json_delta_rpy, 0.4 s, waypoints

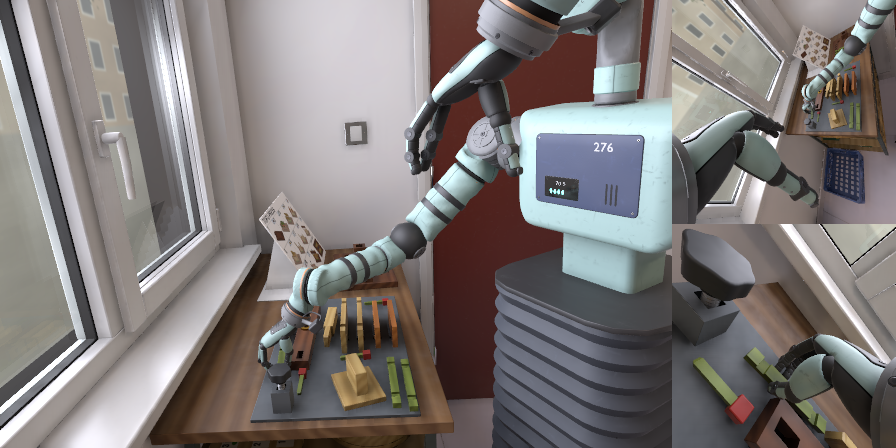R 579 -320 22, -4 2 -100, 93 -36 -4, 11, tips 12 27 105, 19 51 104, 4 50 102. L 479 140 494, 0 0 -100, -34 94 0, 81, tips 13 10 103, 18 -89 104, 3 -90 105. Base. Camera 772 461 557, -40 -88 -27, -90 43 -8

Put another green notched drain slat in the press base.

{"right": {"position": {"x": -0.6, "y": -0.9, "z": 19.3}, "grip": 0.00, "thumb": {"thumb_x": 0.3, "thumb_y": 11.4, "thumb_z": -3.7}, "index": {"index_x": -0.8, "index_y": -5.8, "index_z": -1.9}, "middle": {"middle_x": -0.4, "middle_y": -4.9, "middle_z": -2.1}}}
